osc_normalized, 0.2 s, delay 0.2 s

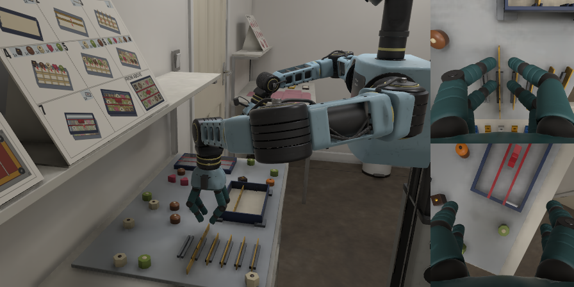R 462 -314 944, 38 18 -91, 42 -91 0, 112, tips 19 -66 131, 19 66 131, -19 66 131, -19 -66 131. L 461 179 890, 0 -1 -100, -100 0 0, 14, tips 19 15 131, 19 -15 131, -19 -16 131, -19 15 131. Base. Camera 250 999 1364, 22 -92 -32, -97 -23 1

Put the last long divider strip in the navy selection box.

[0.000, 0.000, 0.000, 0.000, 0.000, 0.000, -1.00, 0.000, 0.000, 0.000, 0.000, 0.000, 0.000, 0.000, 0.000, 0.000, 0.000, 0.000, 0.000, 0.005, 0.005, -0.007, 0.005, 0.006, 0.000, 0.75, 0.000, 0.000, 0.000, 0.000, 0.000, 0.000, 0.000, 0.000, 0.000, 0.000, 0.000, 0.000, 0.000, 0.000, 0.000]
